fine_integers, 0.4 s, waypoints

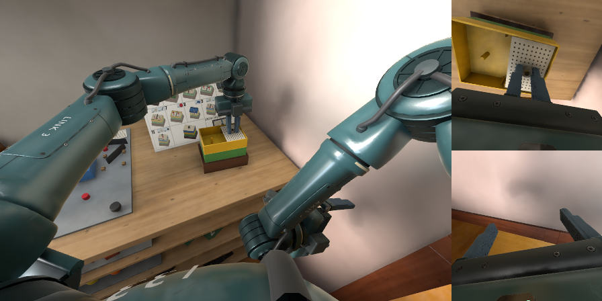R 352 -170 93, 48 -82 -33, 38 -15 91, 110. L 604 130 132, -1 -1 -100, 52 -86 0, 16. Base. Camera 110 22 487, 72 19 -67, 26 -97 0
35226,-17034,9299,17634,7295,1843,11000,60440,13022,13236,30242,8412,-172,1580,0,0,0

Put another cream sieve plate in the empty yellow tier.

35231,-17040,9295,17634,7294,1843,11000,60422,13015,10596,30242,8402,-177,992,-8,2,1
